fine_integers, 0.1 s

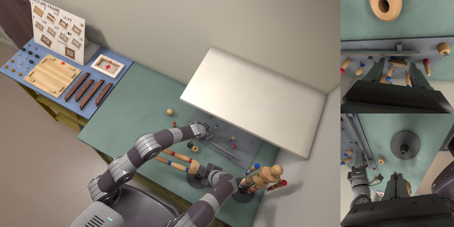R 353 -163 162, 22 47 -85, -95 -11 -31, 7. L 593 -90 39, 49 -19 -85, 36 93 0, 67. Base. Camera 57 -154 1284, 39 21 -90, 49 -87 0
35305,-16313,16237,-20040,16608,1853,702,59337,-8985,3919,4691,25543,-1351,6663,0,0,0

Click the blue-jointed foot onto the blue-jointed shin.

35290,-16301,16297,-20002,16586,1900,22,59492,-9012,3684,4694,25516,-1359,6663,-2,9,0
